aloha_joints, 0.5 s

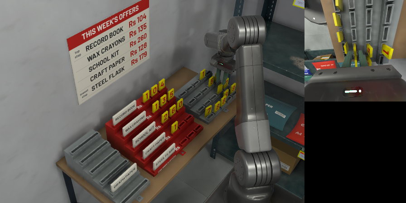R joints 42 46 71 1 63 48, 441 -434 112, 0 1 -100, 100 0 0, 22. Torso joints 433. Base. Camera -133 760 1129, 48 -58 -67, -77 -64 0
[0.739, 0.805, 1.243, 0.009, 1.093, 0.831, 0.20, 0.433, 0.000, 0.000, 0.000]

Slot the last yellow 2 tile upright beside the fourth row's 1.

[0.739, 0.812, 1.247, 0.006, 1.078, 0.833, 0.20, 0.433, 0.000, 0.000, 0.000]
